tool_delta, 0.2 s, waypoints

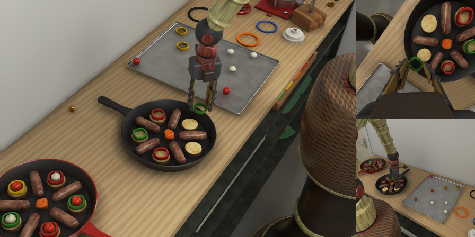R 153 1134 1283, 1 100 0, -97 1 -24, 45. Base. Camera 1226, 5 68 73, 100 -7 0

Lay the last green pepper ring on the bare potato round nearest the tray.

R505511502499500481497 B500500500
